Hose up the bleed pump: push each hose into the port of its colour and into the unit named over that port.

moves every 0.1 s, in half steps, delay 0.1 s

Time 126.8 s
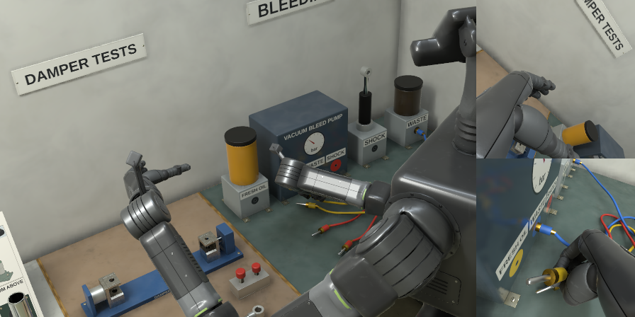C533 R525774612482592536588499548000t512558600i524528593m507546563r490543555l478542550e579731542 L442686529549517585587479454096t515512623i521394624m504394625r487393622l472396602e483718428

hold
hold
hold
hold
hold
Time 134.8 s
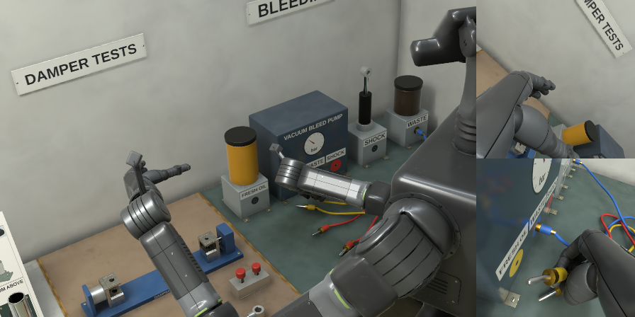C533 R525774612482592536588499548000t512558600i524528593m507546563r490543555l478542550e579731542 L442686529549517585587479454096t515512623i521394624m504394625r487393622l472396602e483718428

hold
hold
hold
hold
hold
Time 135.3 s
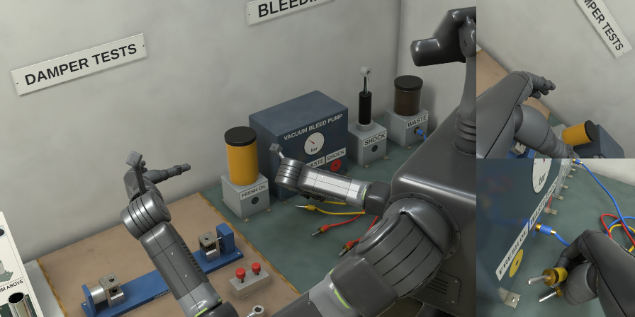C533 R525774612482592536588499548000t512558600i524528593m507546563r490543555l478542550e579731542 L442686529549517585587479454096t515512623i521394624m504394625r487393622l472396602e483718428

hold
hold
hold
hold
hold
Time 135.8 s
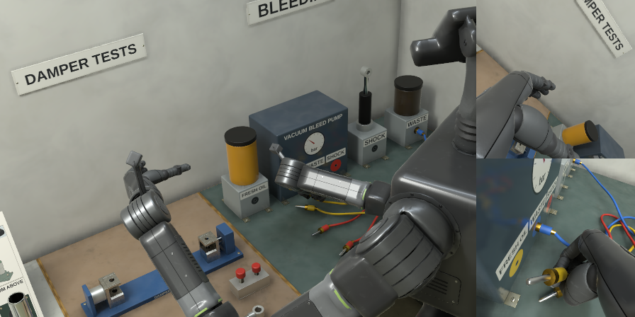C533 R525774612482592536588499548000t512558600i524528593m507546563r490543555l478542550e579731542 L442686529549517585587479454096t515512623i521394624m504394625r487393622l472396602e483718428

hold
hold
hold
hold
hold
